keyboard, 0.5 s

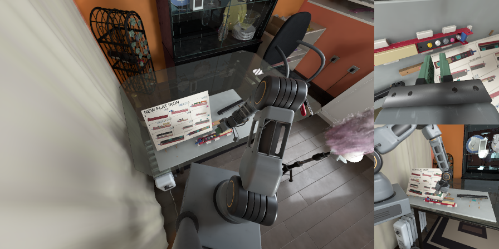R 207 731 406, -44 90 1, -76 -37 -54, 15. Base. Head 12 58. Camera 828, 0 85 53, 100 0 0

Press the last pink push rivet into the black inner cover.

> d40 r1 w28 k18 e42 j9
